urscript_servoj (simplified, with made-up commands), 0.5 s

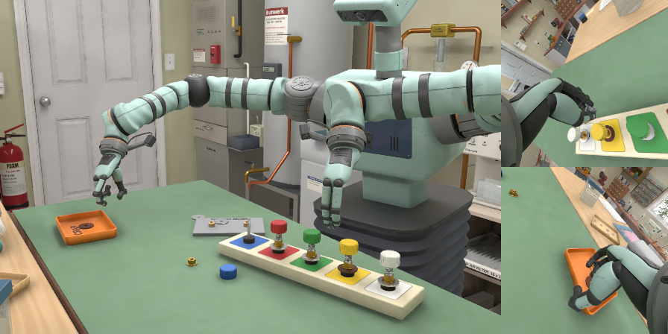R joints 72 83 -70 81 124 -50 4, 594 -391 914, -5 14 -99, 95 32 0, 27, tips 13 12 91, 13 67 92, 5 37 62. L joints 104 60 -83 115 102 -111 142, 527 154 991, 0 0 -100, -88 -47 0, 5, tips 13 -30 104, 20 -49 105, 5 -47 106. Torso joints 205. Base. Camera 1191 576 1263, -72 -65 -23, -67 74 0
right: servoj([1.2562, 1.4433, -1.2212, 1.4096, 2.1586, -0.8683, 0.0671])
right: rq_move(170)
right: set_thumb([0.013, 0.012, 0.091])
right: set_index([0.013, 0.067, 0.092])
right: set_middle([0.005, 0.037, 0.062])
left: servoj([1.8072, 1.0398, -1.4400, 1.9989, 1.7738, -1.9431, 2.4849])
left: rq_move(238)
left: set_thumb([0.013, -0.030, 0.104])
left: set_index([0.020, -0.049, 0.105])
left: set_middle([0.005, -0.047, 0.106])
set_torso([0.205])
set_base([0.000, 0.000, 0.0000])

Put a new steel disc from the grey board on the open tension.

right: servoj([1.2492, 1.7135, -1.3046, 2.0657, 1.5420, -0.7137, 0.8324])
left: servoj([1.8062, 1.0386, -1.4398, 1.9966, 1.7723, -1.9423, 2.4832])
left: rq_move(255)
left: set_thumb([0.013, -0.036, 0.102])
left: set_index([0.019, -0.045, 0.104])
left: set_middle([0.005, -0.045, 0.105])
set_base([0.000, 0.000, -0.0001])
